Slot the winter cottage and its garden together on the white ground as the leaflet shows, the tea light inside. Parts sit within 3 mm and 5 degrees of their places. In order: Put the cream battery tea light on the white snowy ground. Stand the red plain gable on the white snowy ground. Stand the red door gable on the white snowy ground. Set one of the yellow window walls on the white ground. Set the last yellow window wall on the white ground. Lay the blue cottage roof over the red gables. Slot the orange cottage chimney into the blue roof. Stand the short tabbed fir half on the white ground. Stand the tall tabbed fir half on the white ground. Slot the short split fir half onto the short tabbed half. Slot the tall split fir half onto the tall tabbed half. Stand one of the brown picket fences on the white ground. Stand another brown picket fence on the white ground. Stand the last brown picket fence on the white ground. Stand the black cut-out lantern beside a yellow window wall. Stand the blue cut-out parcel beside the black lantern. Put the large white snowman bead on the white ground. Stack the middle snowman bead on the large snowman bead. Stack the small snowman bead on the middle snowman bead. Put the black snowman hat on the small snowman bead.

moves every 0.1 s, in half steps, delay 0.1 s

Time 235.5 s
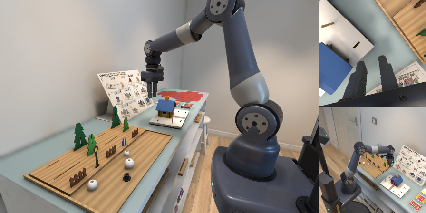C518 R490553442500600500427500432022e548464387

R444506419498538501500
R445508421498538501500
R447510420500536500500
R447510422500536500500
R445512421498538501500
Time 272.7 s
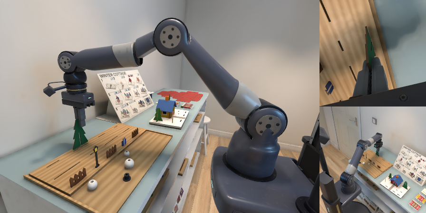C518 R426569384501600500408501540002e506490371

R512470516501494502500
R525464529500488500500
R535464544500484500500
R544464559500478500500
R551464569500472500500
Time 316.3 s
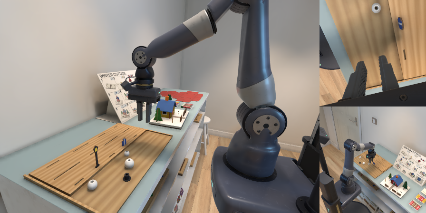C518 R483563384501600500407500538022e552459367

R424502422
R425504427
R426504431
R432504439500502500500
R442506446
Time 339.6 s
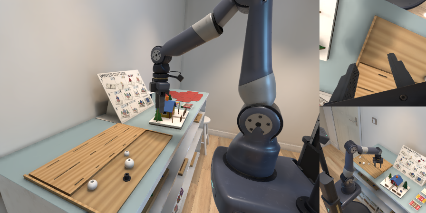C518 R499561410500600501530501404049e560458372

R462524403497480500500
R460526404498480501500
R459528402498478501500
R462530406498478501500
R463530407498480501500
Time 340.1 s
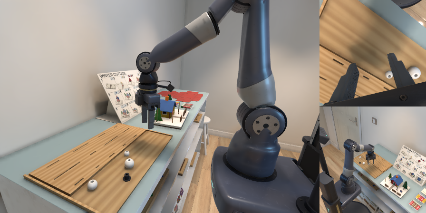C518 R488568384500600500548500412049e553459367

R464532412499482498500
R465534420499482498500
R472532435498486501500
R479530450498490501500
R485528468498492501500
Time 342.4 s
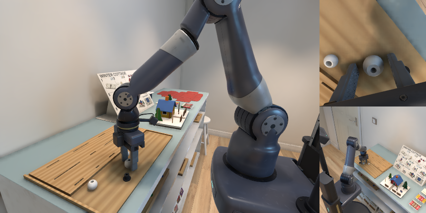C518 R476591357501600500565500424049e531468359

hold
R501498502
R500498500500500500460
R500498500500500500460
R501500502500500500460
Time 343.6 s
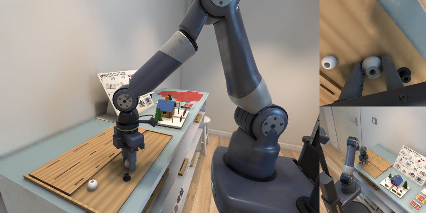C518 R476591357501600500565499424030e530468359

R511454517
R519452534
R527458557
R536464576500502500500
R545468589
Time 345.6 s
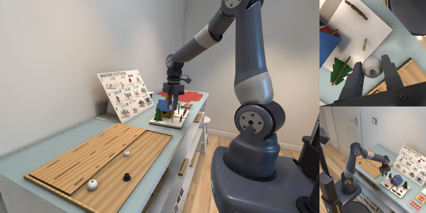C518 R517568440500600499561499421030e559460384

R509508518502502499500
hold
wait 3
R499500498
hold
hold
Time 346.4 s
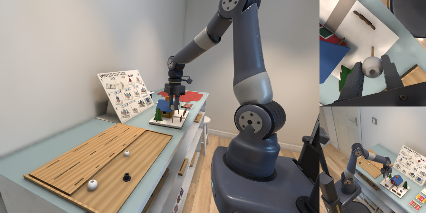C518 R519569443501600499561499420030e558461387

hold
R502506499
R502510499
R500512500
R500512500
R502512499
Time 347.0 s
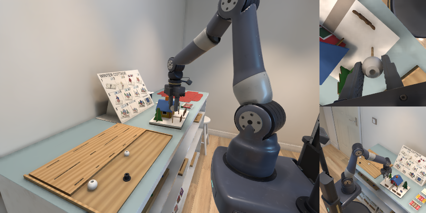C518 R519571443501600499561499420030e558462388

R502516499
R500526500
R500536500
R500540500
R502540499
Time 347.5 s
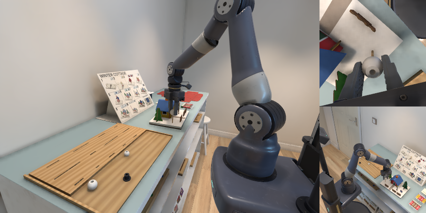C518 R519577443501600499561499420030e556463391

R502540499
R502540499
R500528500
R500516500
hold
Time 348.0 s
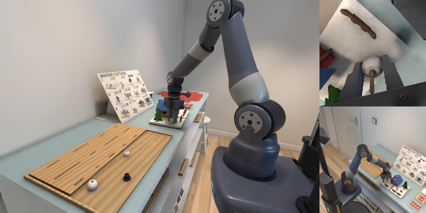C518 R519588443501600499561499420030e552467396

hold
hold
R501500502500500500511
hold
hold
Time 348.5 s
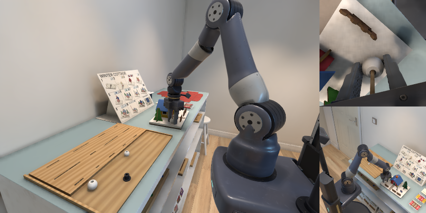C518 R519589443501600499561499420035e551467397

hold
R502486499
R502466499
R502444499
R500428500
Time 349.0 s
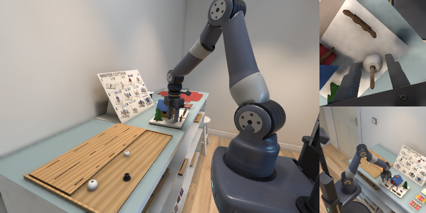C518 R519585443501600499561499420041e553466395

R495424487500502500500
R481428466500506500500
R466446440500512500504
R453474417498516501500
R446494405498518501500
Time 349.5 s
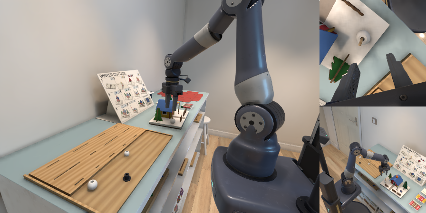C518 R514566434501600500555500417045e559460383

R445502404500520500500
R445506404500520500500
R445508401498520501500
R445510401498520501500
R445512401498520501500
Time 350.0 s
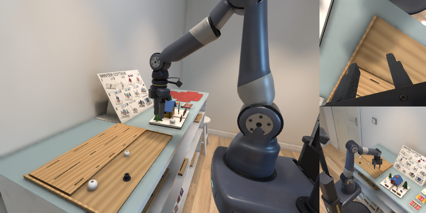C518 R498567408501600500539500408045e557459373

R443514402498520501500
R445514404497520502500
R443514402497520502500
R445514404498520501500
R445516404498520501500
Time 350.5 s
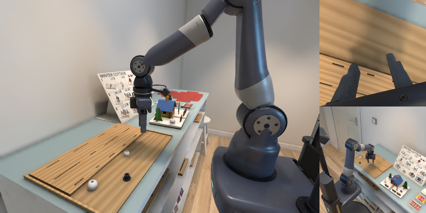C518 R484570384500600500523500403045e549460367

R445518404498520501500
R445520404498520501500
R446520405497520500500
R446520405497520500500
R448522408498520501500
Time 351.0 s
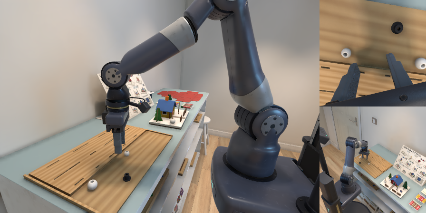C518 R467576355501600500502500400045e536465359

R453522417500518500500
R460522430500514500500
R470522445498512501500
R478520462498508501500
R487514477498504501500
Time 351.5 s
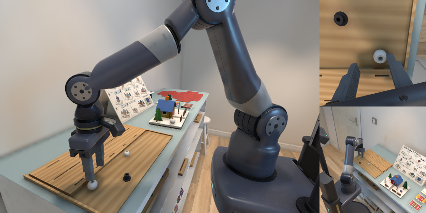C518 R456582336501600501488501401045e524474350

R497506492
hold
R501498502
hold
R501506502
R502522503
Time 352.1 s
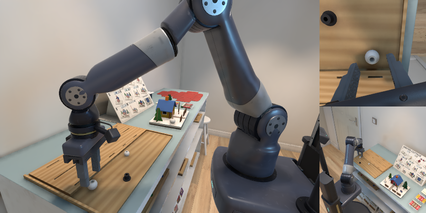C518 R454583334501600500487500401045e522475348

R502532503
R502532503
R502524503
R504514502
R503506500
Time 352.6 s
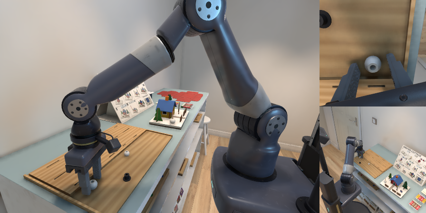C518 R454591335501600500487500401045e519478348

hold
R501500502
R501498502500500500460
R501498502500500500460
R501498502500500500460
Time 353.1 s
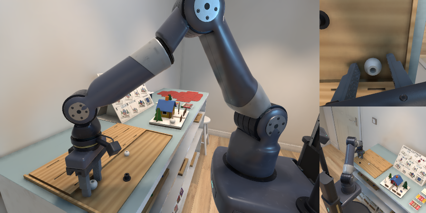C518 R454592334501600500487500401045e518479348

R503498500500500500466
hold
hold
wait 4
R502498503
R504498505
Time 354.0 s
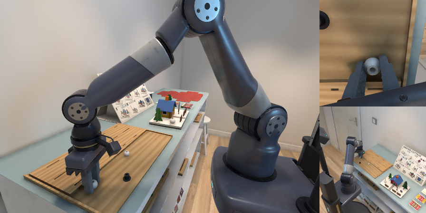C518 R454592334501600500487501401024e518479347

hold
hold
hold
R501482502
R502466503
R510456515
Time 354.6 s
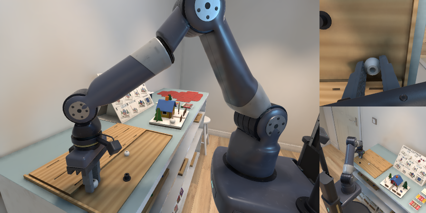C518 R455590335501600501487501401024e519478348

R520458532
R532462554500502500500
R540466570
R546472581500502500500
R551476587
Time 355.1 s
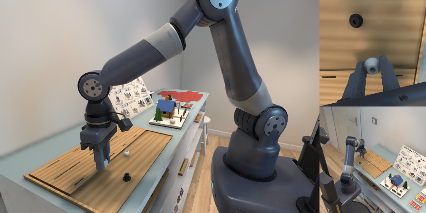C518 R461580345500600500486500401024e528470354

R552478589500502500500
R553480590
R553482590
R552482592
R552484592
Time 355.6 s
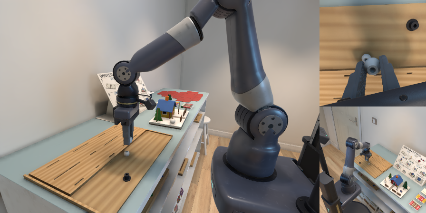C518 R475574369500600499485499401024e541463364

R553486593503502500500
R554486592
R553486590502502499500
R553488593
R553490593
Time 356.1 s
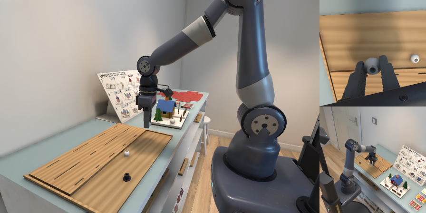C518 R488571391500600500484500401024e552459370

R553490593
R552490592502502499500
R552492592
R552494592
R550496590502502499500
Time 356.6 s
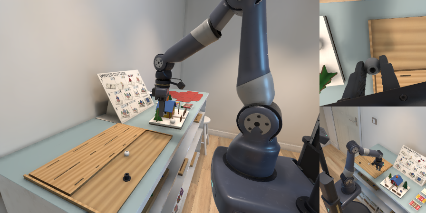C518 R504568418500600499483499402024e558459376

R548498584
R542500574
R534502560
R526506546
R517508532499502498500
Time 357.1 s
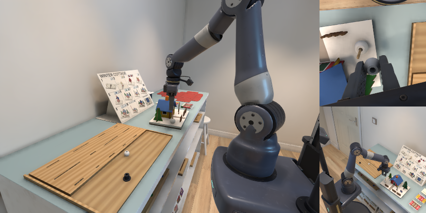C518 R516567437500600499482499402024e559460384

R508506517
R502502506502500499500
hold
hold
hold
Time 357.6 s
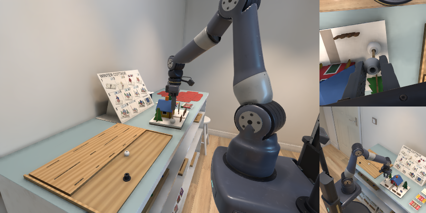C518 R519569443501600499481500402024e558461387

hold
R500500497
hold
R499500498
hold
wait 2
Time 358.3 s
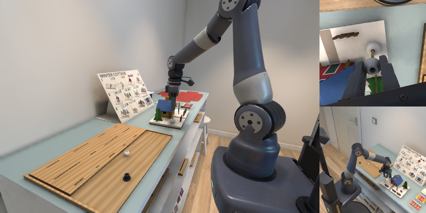C518 R519569443501600499481500402024e558461387

R502504499
R502510499
R502512499
R500512500
R500512500
R500516500
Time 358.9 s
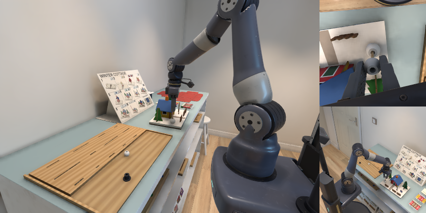C518 R519571443501600499481500402024e558462388

R502522499
R502528499
R501532502
R501532502
R500522500
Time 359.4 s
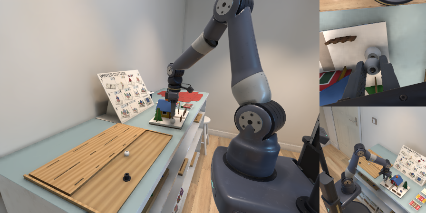C518 R519578443501600499481499402024e555464391

R502514499
R502506499
hold
hold
R500500500500500500511
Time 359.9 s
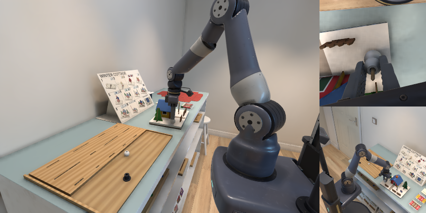C518 R519582443501600499481500402024e554465393

hold
hold
hold
R502496499
R502478499
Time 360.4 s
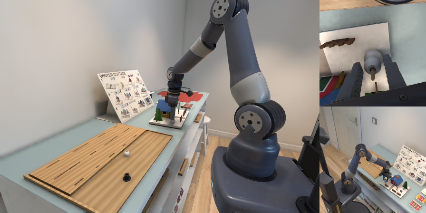C518 R519582443501600499481500402035e554465393

R502458499
R499440498
R495434491498500501505
R477450464
R458470436500500500500
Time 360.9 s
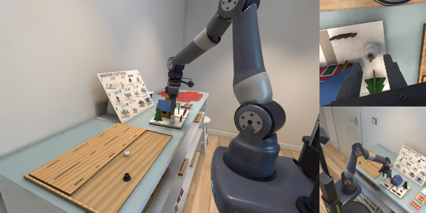C518 R518569441500600499481499402040e558461387

R447490420
R445502414501500502500
R444510412
R445512414
R443516415498500501500
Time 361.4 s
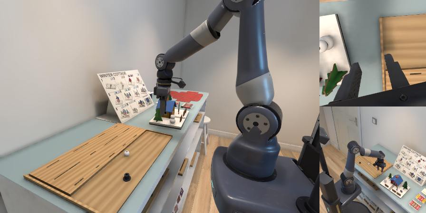C518 R503568419500600501481501402040e557459377

R442518413
R444520412
R446522415
R445524416
R445526416
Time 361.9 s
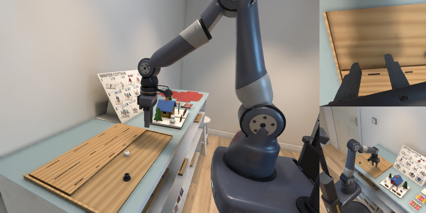C518 R487573396500600501481501402040e549461372

R447526420
R451528424497500500500
R458526436
R466524450
R476522463
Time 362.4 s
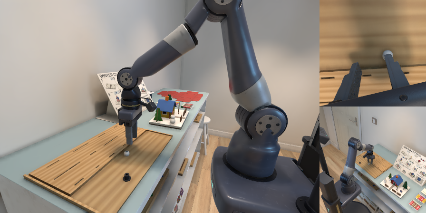C518 R474580377501600500481500402040e537465367

R485522474
R492512486
hold
hold
hold
hold
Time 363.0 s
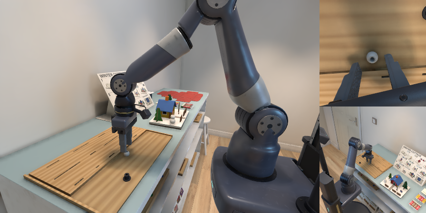C518 R471584372501600500481500402040e532468365

hold
R502500503
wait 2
R503498500
hold
R503502500
R501514502
R500526500
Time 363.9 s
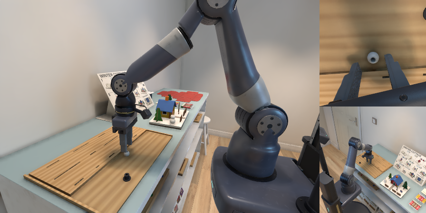C518 R471584372501600500481500402040e532468365

R502530499
R503526500
R503518500
R501510502
hold
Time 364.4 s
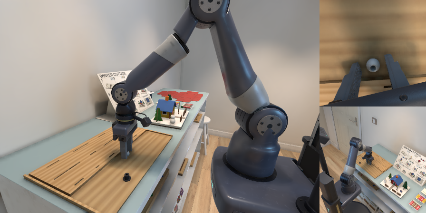C518 R471591372501600500481500402040e528470366

hold
R503500500500500500460
hold
hold
hold
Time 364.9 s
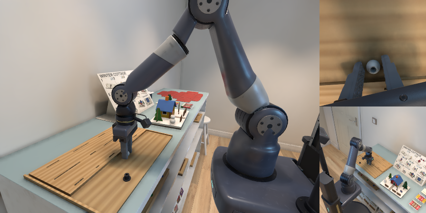C518 R471592372501600500481500402026e527470366

hold
hold
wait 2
R501480502
R502462503
R512452516
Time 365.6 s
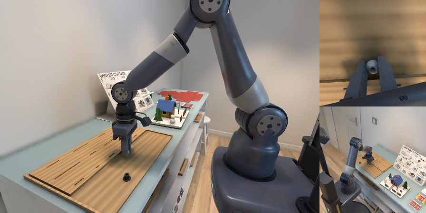C518 R471589372501600500481500402020e528470366

R523452533
R536456556500502500500
R548462571
R555466584501502502500
R559470588
